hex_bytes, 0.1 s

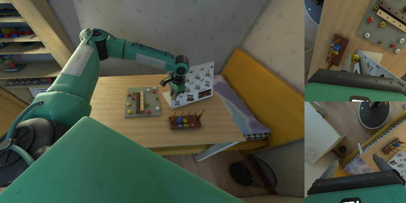R 517 191 21, 0 100 0, -89 0 45, 110. L 127 464 416, -1 100 1, -34 -1 94, 25. Base. Head 27 51. Camera 655, 0 78 63, 100 0 0

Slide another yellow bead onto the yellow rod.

8008008008008008000007557107E48197FB8E3FFD800800800800800
